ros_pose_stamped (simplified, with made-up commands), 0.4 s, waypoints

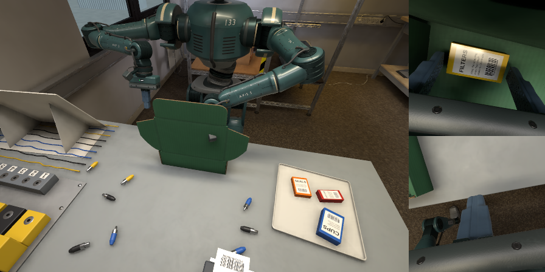R 354 -227 140, 24 2 -97, 4 -100 -1, 0. L 480 58 33, 25 -1 -97, 4 -100 2, 84. Base. Camera 949 158 581, -72 -17 -68, -23 97 0
right_pose: {position: {x: 0.3544, y: -0.2275, z: 0.1403}, orientation: {x: -0.992, y: -0.019, z: -0.123, w: 0.006}}
right_gripper: {position: 0.0000}
left_pose: {position: {x: 0.4799, y: 0.0584, z: 0.0334}, orientation: {x: 0.992, y: 0.021, z: 0.126, w: 0.006}}
left_gripper: {position: 0.0844}
base: {forward: 0.0000, left: 0.0000, turn_left: 0.000}

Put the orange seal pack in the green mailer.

right_pose: {position: {x: 0.3541, y: -0.2274, z: 0.1406}, orientation: {x: -0.992, y: -0.019, z: -0.123, w: 0.006}}
left_pose: {position: {x: 0.4630, y: 0.0837, z: 0.1150}, orientation: {x: 0.992, y: 0.021, z: 0.127, w: 0.007}}
left_gripper: {position: 0.0624}
base: {forward: -0.0002, left: 0.0000, turn_left: 0.000}
